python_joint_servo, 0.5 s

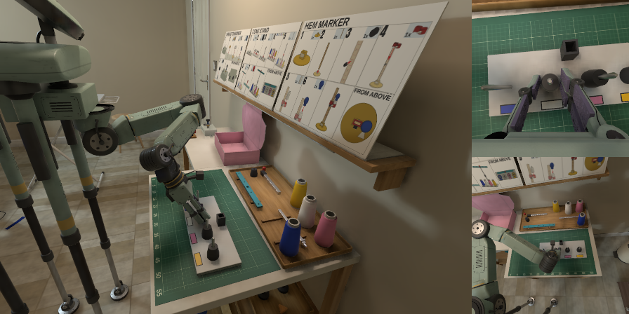R joints -16 103 92 138 109 93 -118, 541 -271 41, 50 -5 -87, -9 -100 0, 37. Torso joints 618. Base. Camera 442 -892 549, 29 85 -43, 95 -31 4
arm.servo_j([-0.276, 1.797, 1.597, 2.406, 1.902, 1.625, -2.059])
arm.gripper.move(0.037)
torso.move(0.618)
base.move(0.000, 0.000, 0.000)

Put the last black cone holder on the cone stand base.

arm.servo_j([-0.279, 1.801, 1.585, 2.405, 1.890, 1.627, -2.053])
arm.gripper.move(0.048)
